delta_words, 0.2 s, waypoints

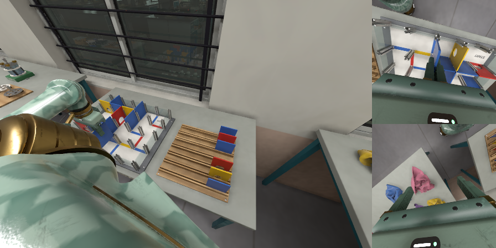R 530 132 -95, 0 100 0, -76 0 65, 110. L -379 440 349, 0 100 1, -94 -1 35, 3. Base. Head 41 48. Camera 593, 0 74 67, 100 0 0

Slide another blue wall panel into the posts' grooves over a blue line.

R right 0 L down 24 close 3 B500500500
